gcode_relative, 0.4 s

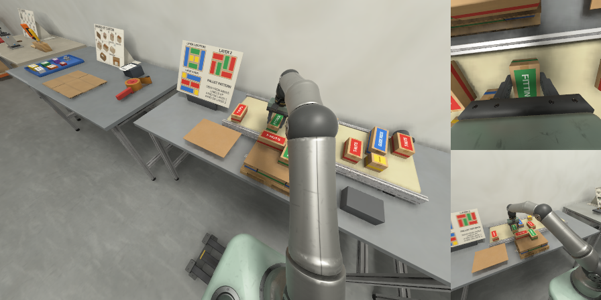R 638 267 40, 0 0 -100, 3 100 0, 56. Base. Camera -2 188 550, 55 32 -78, 50 -86 0

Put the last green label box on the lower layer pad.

G91 G1 X-2.2 Y-0.3 Z16.9 A0.0 B0.0 C0.0 S45.8
